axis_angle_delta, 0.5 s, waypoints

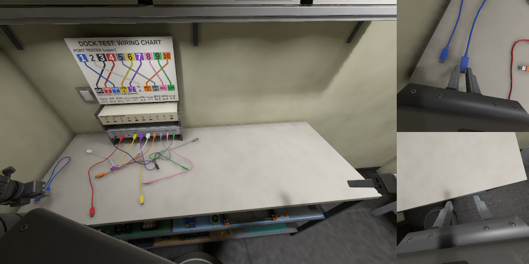R 473 -400 244, 41 14 -90, 34 -94 1, 50. L 182 727 51, 26 22 -94, 63 -77 0, 15. Base. Camera 129 24 655, 70 21 -69, 29 -96 0

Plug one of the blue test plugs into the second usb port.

right position: 0.0 0.0 0.0
left position: 4.2 -6.5 0.2; rotation: -0.01 -0.01 1.00 39.0; gripper: 0.0
base: 0.0 0.0 0.0
